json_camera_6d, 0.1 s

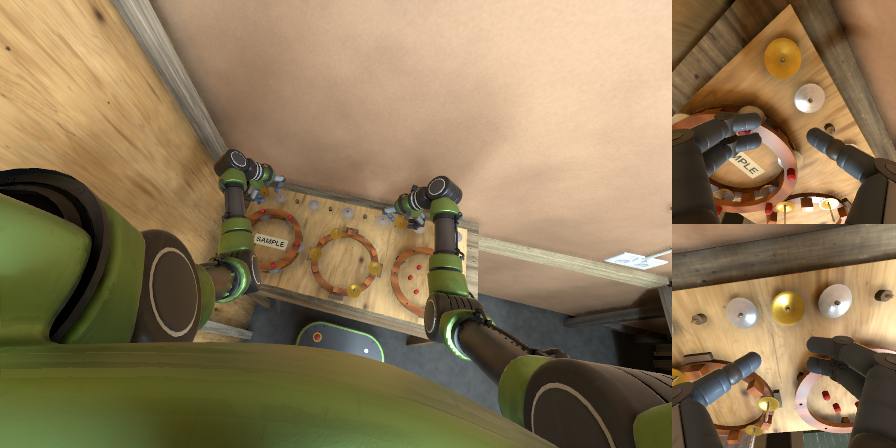R 233 -5 946, 0 45 89, 96 25 -12, 44, tips 0 -31 129, 12 30 131, -12 30 131. L -249 -108 998, 0 45 90, 83 -50 24, 44, tips 0 31 130, 12 -30 131, -12 -30 131. Base. Camera 941, 0 -44 -90
{"right": {"position": [0.233, -0.005, 0.946], "rotation": [0.277, -0.857, 0.434, 0.961, 0.250, -0.121], "gripper": 0.044, "thumb": [0.000, -0.031, 0.129], "index": [0.012, 0.030, 0.131], "middle": [-0.012, 0.030, 0.131]}, "left": {"position": [-0.249, -0.108, 0.998], "rotation": [-0.556, -0.743, 0.372, 0.831, -0.499, 0.245], "gripper": 0.044, "thumb": [0.000, 0.031, 0.130], "index": [0.012, -0.030, 0.131], "middle": [-0.012, -0.030, 0.131]}, "base": [0.000, 0.000, 0.000]}

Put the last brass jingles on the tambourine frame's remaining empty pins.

{"right": {"position": [0.249, -0.023, 0.972], "rotation": [0.245, -0.869, 0.430, 0.970, 0.217, -0.113], "gripper": 0.044, "thumb": [0.000, -0.031, 0.129], "index": [0.012, 0.030, 0.131], "middle": [-0.012, 0.030, 0.131]}, "left": {"position": [-0.287, -0.144, 1.025], "rotation": [-0.585, -0.725, 0.364, 0.811, -0.525, 0.258], "gripper": 0.044, "thumb": [0.000, 0.030, 0.130], "index": [0.012, -0.030, 0.131], "middle": [-0.012, -0.029, 0.131]}, "base": [0.000, 0.000, 0.000]}
